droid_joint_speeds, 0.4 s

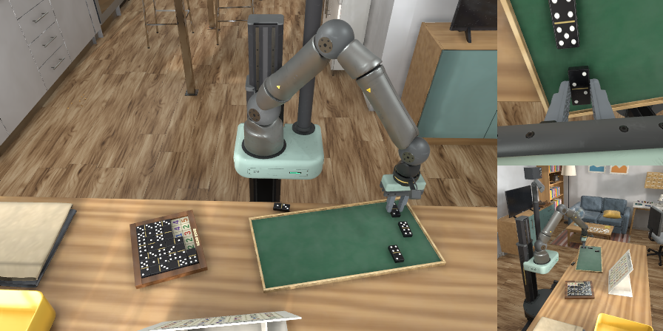R joints -55 32 -2 104 2 44 46, 341 409 27, 0 0 -100, 11 -99 0, 24. Torso joints 410. Base. Camera 1161 41 912, -75 -7 -66, -7 100 -3

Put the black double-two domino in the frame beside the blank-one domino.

[0.07, -0.17, -0.01, 0.05, 0.00, 0.12, -0.07, 0.85, 0.000, 0.000, 0.000, 0.000]
